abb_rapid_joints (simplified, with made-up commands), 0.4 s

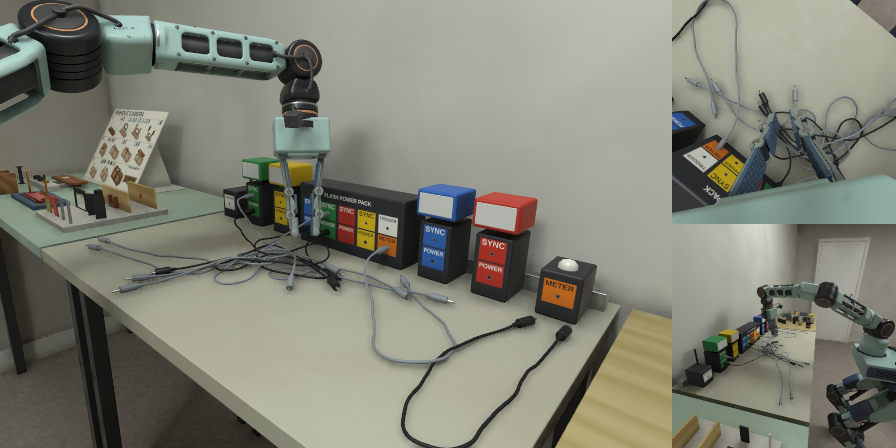R joints -29 62 -63 57 37 90 106, 624 -26 102, -16 -22 -96, -81 58 0, 22. Torso joints 222. Base. Camera 115 -564 312, 71 65 -27, 68 -74 2
MoveAbsJ [-28.7,61.6,-63.4,56.6,37.0,90.5,106.2], v10, fine, tool0;
g_MoveTo 22.2;
Set_torso [221.6];
Set_base [0.0,0.0,0.0];

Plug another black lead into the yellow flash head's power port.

MoveAbsJ [-27.6,64.1,-63.2,56.7,31.0,85.6,94.0], v150, fine, tool0;
Set_base [0.2,0.0,0.0];
